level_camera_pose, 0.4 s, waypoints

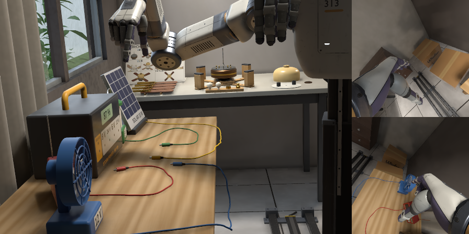R -107 124 1204, 0 100 0, -34 0 -94, 72, tips 15 -12 123, 16 105 124, 6 44 74, -10 40 66, -21 39 60. L 152 64 821, 0 100 0, 34 0 94, 96, tips 15 12 123, 21 -106 124, 4 -106 125, -13 -107 122, -28 -104 102. Base. Camera 502, -2 23 97, 100 7 0
R473531551500600500466500406072t500500500i500500500m500500500r500500500l500500500 L538516455500600500534500594096t500500500i500500500m500500500r500500500l500500500 B500500500

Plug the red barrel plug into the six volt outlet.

B614530382
